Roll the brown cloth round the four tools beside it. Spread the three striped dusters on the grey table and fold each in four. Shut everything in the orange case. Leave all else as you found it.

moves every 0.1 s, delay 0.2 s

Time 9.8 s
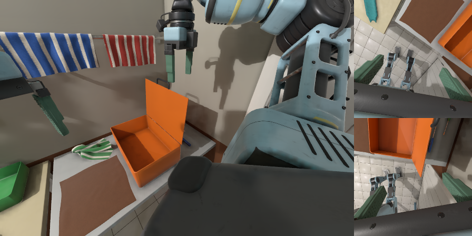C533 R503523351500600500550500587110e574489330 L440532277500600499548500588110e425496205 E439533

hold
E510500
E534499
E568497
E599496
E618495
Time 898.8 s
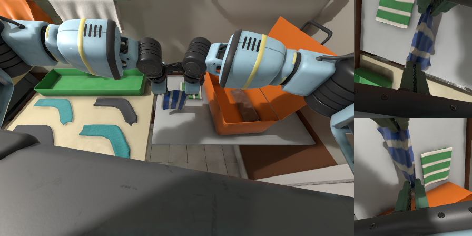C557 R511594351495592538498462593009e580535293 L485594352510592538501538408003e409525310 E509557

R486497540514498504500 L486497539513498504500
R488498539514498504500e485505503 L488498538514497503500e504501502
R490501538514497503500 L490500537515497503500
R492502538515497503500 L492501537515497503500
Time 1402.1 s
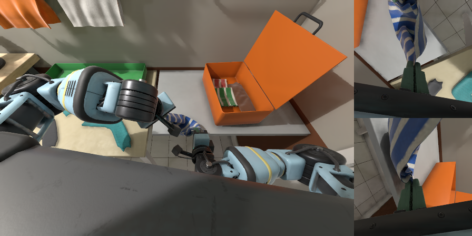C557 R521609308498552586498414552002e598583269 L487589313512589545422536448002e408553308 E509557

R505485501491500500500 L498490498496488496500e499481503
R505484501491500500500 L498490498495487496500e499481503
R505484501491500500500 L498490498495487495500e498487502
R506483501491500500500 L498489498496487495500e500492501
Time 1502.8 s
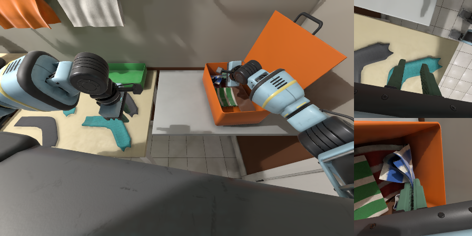C557 R566604391493563577495422563005e600567278 L450595315500599512502512401030e377549288 E509557

R501505495
R500504497
hold
hold
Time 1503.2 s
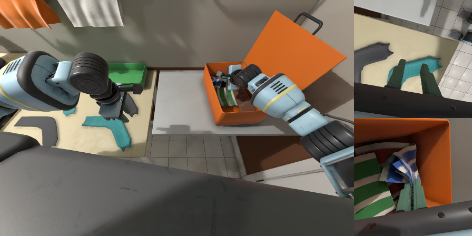C557 R566607389493564577495423563005e601569276 L450595315500599512502512401030e377549288 E509557

hold
hold
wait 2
R500501500500501499500
R500502499500502498500
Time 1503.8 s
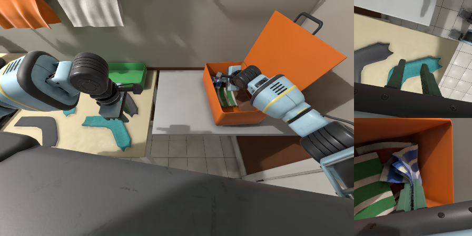C557 R566607389493564577495423563005e601569276 L450595315500599512502512401030e377549288 E509557

R499505499499503496500
R500506499499504495500
R500505499499504495500
R502505499499504496500
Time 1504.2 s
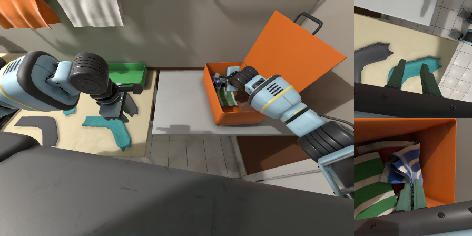C557 R566609388499565576494424565005e599569277 L450595315500599512502512401030e377549288 E509557

R503504498499503497500
R504503498498502497500
R505502497
R506501498498500498500
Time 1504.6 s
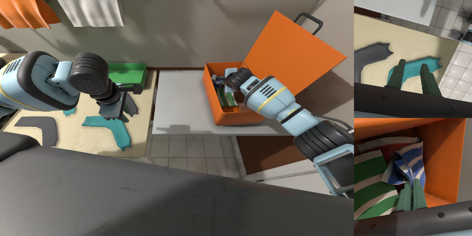C557 R567611388506566575492426567005e597570278 L450595315500599512502512401030e377549288 E509557

R507502497498500498500
R506501498498500499500
R505502497498500499500
R505502498498500499500
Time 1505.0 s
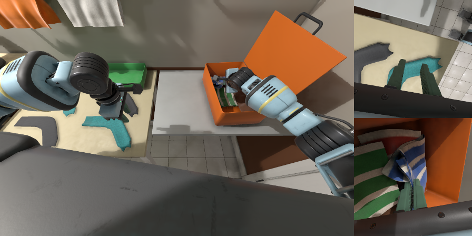C557 R569612387508568573491428568005e599569278 L450595315500599512502512401030e377549288 E509557

R504501498
R504501499499499499500
hold
hold
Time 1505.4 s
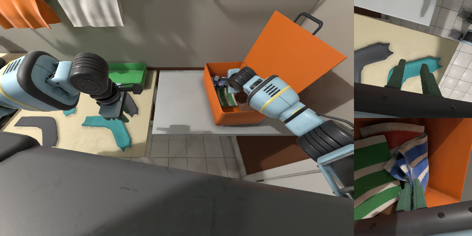C557 R571612386508570571490429570005e599569277 L450595315500599512502512401030e377549288 E509557

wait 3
R500500499499500500500
R501501498
R502502498498499501500
R503504497498498501500
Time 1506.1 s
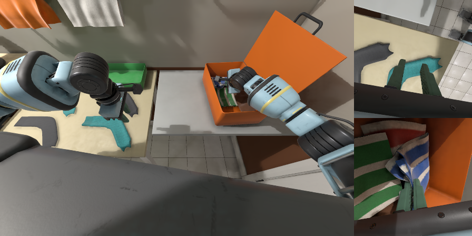C557 R572613385508570571489430571005e600568277 L450595315500599512502512401030e377549288 E509557

R503503496498498501500
R502503496497498501500
R501503497
R501502497498499500500
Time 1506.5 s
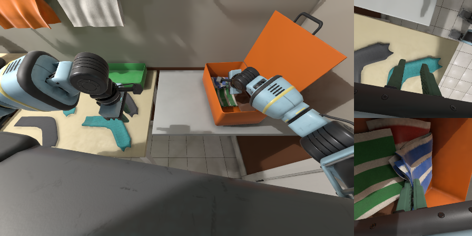C557 R573614384505573568488433573005e601568277 L450595315500599512502512401030e377549288 E509557

R501502497498499500500
R501501499499499500500
hold
hold
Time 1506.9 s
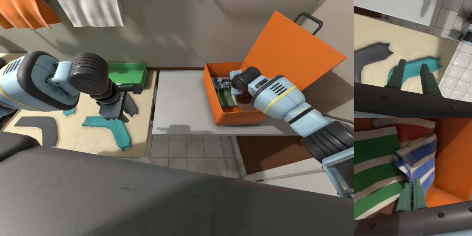C557 R573615383504574567488434574005e602568276 L450595315500599512502512401030e377549288 E509557

hold
R500500500499500500512
R500499500
R500498500
R500498499499500500500
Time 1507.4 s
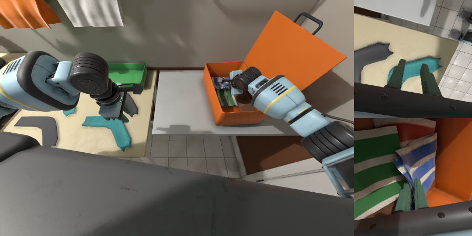C557 R573615383504575566488435575017e601568277 L450595315500599512502512401030e377549288 E509557

hold
R500499500499500500500
hold
R500499498499500500500
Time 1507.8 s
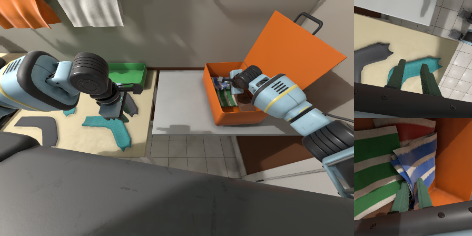C557 R573614383504576565488435575017e601567277 L450595315500599512502512401030e377549288 E509557

R501500495497500499500
R501499493496500499500
R501499491495500500500
R502499490495500500500
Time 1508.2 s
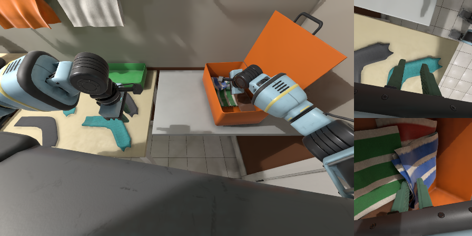C557 R573614381505578563487438577017e602567277 L450595315500599512502512401030e377549288 E509557

R502498490495500499500
R500497490495500499500
R499494490495500500500
R499491491496501501503
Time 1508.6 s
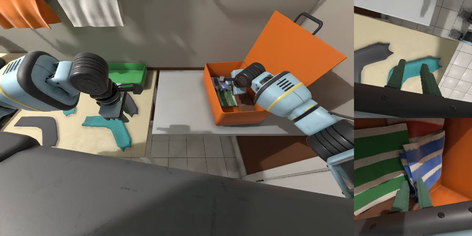C557 R574613377505582557486444582017e603565276 L450595315500599512502512401030e377549288 E509557

R498488493497501502500e505491501
R497486494497501502503
R496483495497501502500
R495482496497501502500
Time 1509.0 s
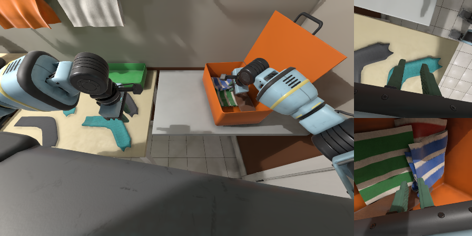C557 R573609374504585553488448585020e606562276 L450595315500599512502512401030e377549288 E509557

R495480496498501502500
R495479497499500502503
R496478498499500502500
R495479498498500502500
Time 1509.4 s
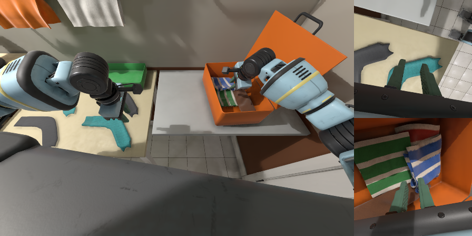C557 R571601372503587550491451587023e606559277 L450595315500599512502512401030e377549288 E509557

R496484498
R497489499
R499495499
R499498500500500501500
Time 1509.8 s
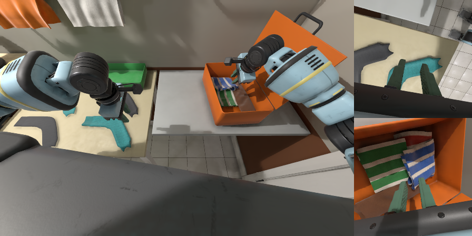C557 R570593371501588548492452587023e606556278 L450595315500599512502512401030e377549288 E509557

hold
hold
hold
R500496499500501500500
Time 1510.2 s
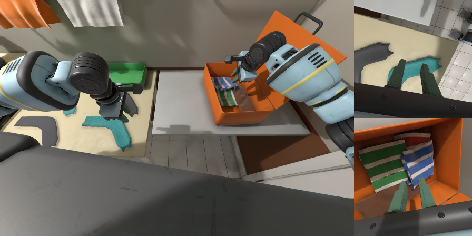C557 R569592371500588548492452587023e606556278 L450595315500599512502512401030e377549288 E509557

R499490498500501500503
R497481496501501500500
R495474494501502500500
R495468494502502500500
R494465493502502500503
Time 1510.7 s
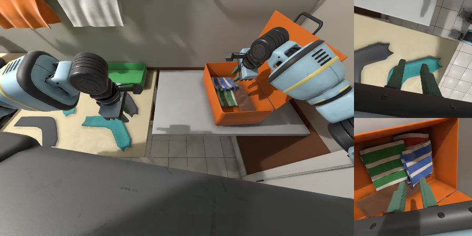C557 R569586369501587549494451587026e607553278 L450595315500599512502512401030e377549288 E509557

R494464492501502500500
R494465492501503500500e501482502
R495466493502504501500
R497467494502506502500
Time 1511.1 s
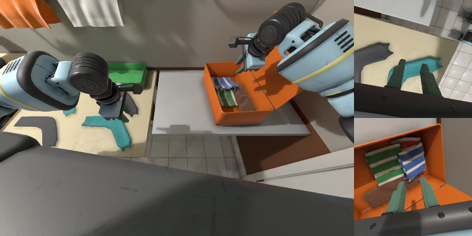C557 R566571366503586551497449586029e607546279 L450595315500599512502512401030e377549288 E509557

R499471495501508504500 L500500500
R501474496501511507503
R503476497501513508500
R504477497501514508500
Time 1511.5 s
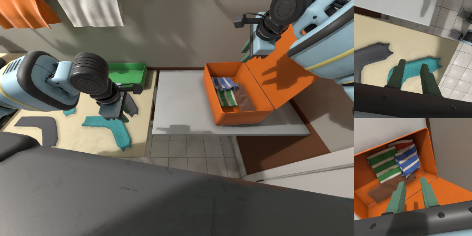C557 R565558363504585552508447585030e607541280 L450595315500599512502512401030e377549288 E509557

R504477498501514509500
R504478498501514509500
R504478497501514508500
R504478497502514508503
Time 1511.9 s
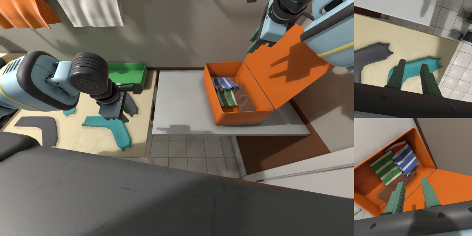C557 R567548362504585553532449580032e607538281 L450595315500599512502512401030e377549288 E509557

R504477497502514509500
R505479498501514509500
R508481498501514508500
R511483499501514508500e502490498
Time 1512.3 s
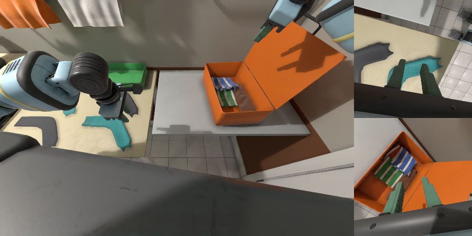C557 R569538361504584554555453569035e606534281 L450595315500599512502512401030e377549288 E509557

R516486500500514508500
R519489501500514508500
R521491501500514508503
R522491501500514508500
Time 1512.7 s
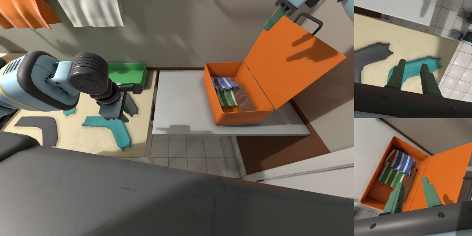C557 R574531361505584554573460555035e606531281 L450595315500599512502512401030e377549289 E509557

R522492501500514508500
R522492502500514508500
R523491502499515508500
R522491501499515508500
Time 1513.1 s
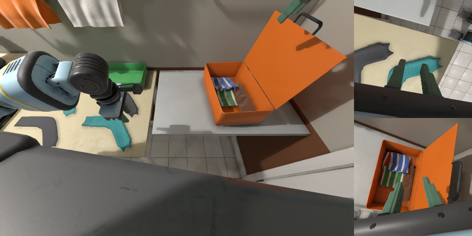C557 R584528362506585553588470538038e608529279 L450595315500599512502512401030e377549288 E509557

R521493501500514508500
R522494502500513507500
R523496503500511505500
R521498503500508504500
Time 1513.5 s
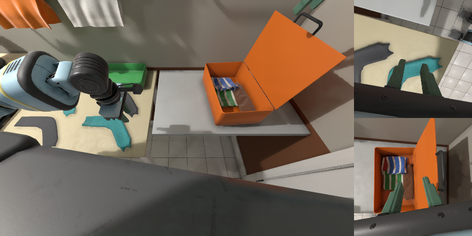C557 R593524362506586551597482518038e608526279 L450595315500599512502512401030e377549288 E509557

R521502503500504503500
R521505503500502501500
R519506504
R515506504
